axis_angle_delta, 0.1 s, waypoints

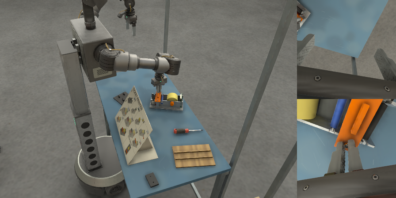R 466 -125 938, 0 0 -100, -100 -6 0, 8. L 361 140 1333, 0 0 -100, 0 100 0, 110. Base. Camera -248 -1452 2124, 33 69 -64, 91 -42 0

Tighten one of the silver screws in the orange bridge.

right position: 0.0 0.0 0.0; rotation: 0.00 0.00 1.00 6.2; gripper: 0.0
left position: 0.0 0.0 0.0
base: 0.0 0.0 0.0
